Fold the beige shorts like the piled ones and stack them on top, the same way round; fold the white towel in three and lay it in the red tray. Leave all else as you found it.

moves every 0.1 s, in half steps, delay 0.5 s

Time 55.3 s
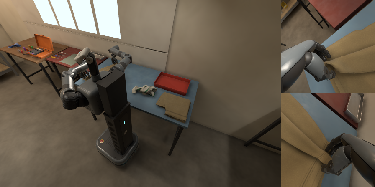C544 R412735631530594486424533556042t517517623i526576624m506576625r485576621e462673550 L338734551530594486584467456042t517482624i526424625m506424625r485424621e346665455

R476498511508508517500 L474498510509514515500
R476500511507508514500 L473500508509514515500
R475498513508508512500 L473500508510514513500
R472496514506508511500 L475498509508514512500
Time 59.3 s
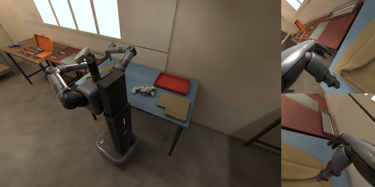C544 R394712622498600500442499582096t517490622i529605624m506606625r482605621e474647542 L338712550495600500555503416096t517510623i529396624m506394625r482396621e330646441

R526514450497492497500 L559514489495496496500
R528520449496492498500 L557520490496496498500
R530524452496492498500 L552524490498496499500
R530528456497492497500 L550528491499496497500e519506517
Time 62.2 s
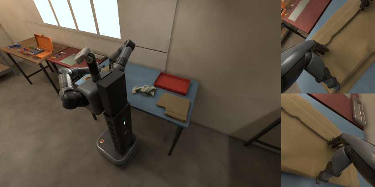C544 R408734592517597484427524564096t517487622i529606624m506607625r482607621e471630534 L372735544515597483563477426096t517513622i529395624m506393625r482393621e344656454

R473500521 L469500517
R473500521 L471500518
R474500519e503572519 L471502516
R479500517500498500500e498560514 L477502514
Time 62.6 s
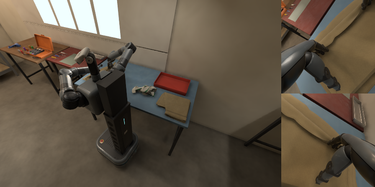C544 R403734597518597484427524564096t517487622i529606624m506607625r482607621e473639538 L365735548515597483563477426096t517513622i529395624m506393625r482393621e344659454

R486502512 L483500510
R491500505 L492500503
hold
L498500499
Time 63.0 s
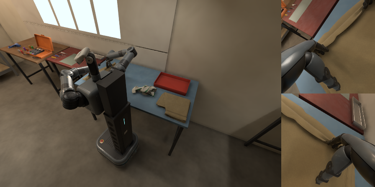C544 R397734602517597484427524565096t517487622i529606624m506607625r482607621e475652543 L359735553515597483563477426096t517513622i529395624m506393625r482393621e345661455

hold
hold
hold
hold
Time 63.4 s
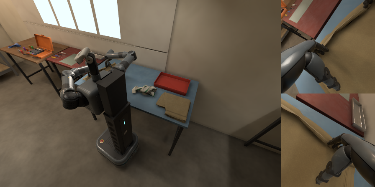C544 R394734605518597484427524564096t517487622i529606624m506607625r482607621e474662545 L355735555515597483563477426096t517513622i529395624m506393625r482393621e347663456

hold
hold
hold
hold
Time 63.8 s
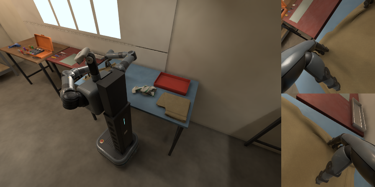C544 R394734605518597484427524564096t517487622i529606624m506607625r482607621e474661545 L355735555515597483563477426096t517513622i529395624m506393625r482393621e347663456

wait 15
R493500506 L492498503
R486500512 L484498506499500502500
R479500519 L476500509501502503500
R473500523501500498500 L470502513503504503500
R470502524 L468500513503504503500e507506505
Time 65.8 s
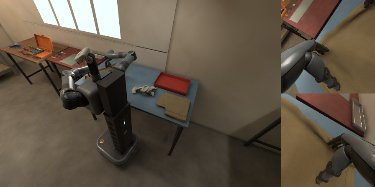C544 R394734604518597484427524564096t517487622i529606624m506607625r482607621e474661545 L355735555515597483563478426096t517513622i529395624m506393625r482393621e347663456

R468500523 L468500513503504503500e509504504
R468500523502502501500 L467498512505504504500e504504502
R468500523503504503500 L467496510505504504500
R472502520505506504500 L469492506505504504500
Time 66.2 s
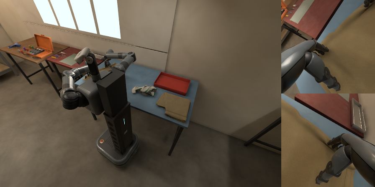C544 R391734607517597484427524564096t517487622i529606624m506607625r482607621e472667546 L352735556514598483563478425096t517513622i529395624m506393625r482393621e347664456

R474500519507506505500 L473490502507504503500
R480492511508512506500 L480484491509508504500
R487482501509518508500 L487478484508512506500
R492474494511518509500 L492472479507514505500
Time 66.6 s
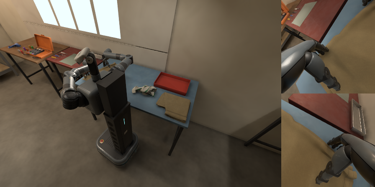C544 R385734613518597484428524565096t517487622i529606624m506607625r482607621e464675549 L344735559511598485561482423096t517513622i529395624m506393625r482393621e349666457

R492470492510516507500 L493470475507512503500
R492468492508514506500 L493468475506510502500
R492468492507514505500 L492470477504510502500e471466472
R492466492507512505500 L492470477506508502500
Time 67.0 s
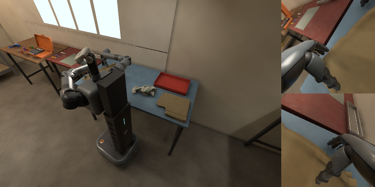C544 R379734617513598487431519570096t517487622i529606624m506607625r482607621e460678550 L338733559507599490558487419096t517513622i529395624m506393625r482393621e344664454

R493466491507510505500 L493470475506508502500
R494468489507510505500 L494470473504508502500
R496470489505510504500 L496470474504508502500
R497474492503508503500 L498476480502506501500
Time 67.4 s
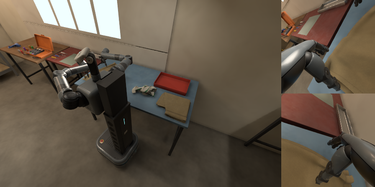C544 R377728616507600493440509579096t517487622i529606624m506607625r482607621e464675550 L336727554503600494550494414096t517513622i529395624m506393625r482393621e334657447

R496482494503506503500 L497482486502504501500
R499490497
hold
R500500500
